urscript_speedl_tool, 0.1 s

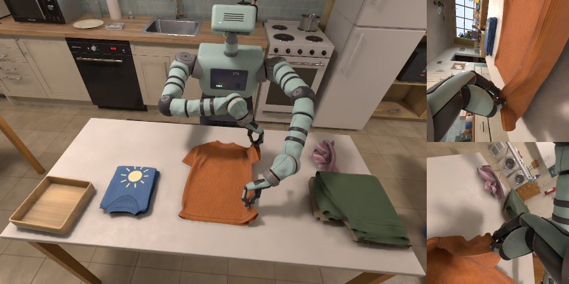R 193 670 688, -1 99 -14, 97 -2 -25, 0, tips 13 38 102, 18 47 105, 4 46 104. L 151 730 421, -15 82 -55, 99 12 -8, 0, tips 15 -39 102, 18 -49 105, 3 -41 102. Base. Camera 1610, 2 70 72, 100 -2 0

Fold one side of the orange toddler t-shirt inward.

speedl(in_tool([-0.020, -0.086, -0.020, 0.02, 0.03, -0.16]), a=5) # right
rq_move(255) # right
set_thumb([0.000, 0.000, 0.000]) # right
set_index([0.000, 0.000, 0.000]) # right
set_middle([0.000, 0.000, 0.000]) # right
speedl(in_tool([0.001, -0.028, 0.003, 0.00, 0.00, 0.00]), a=5) # left
rq_move(255) # left
set_thumb([0.000, 0.000, 0.000]) # left
set_index([0.000, 0.000, 0.000]) # left
set_middle([0.000, 0.000, 0.000]) # left
set_base([0.000, 0.000, 0.00])
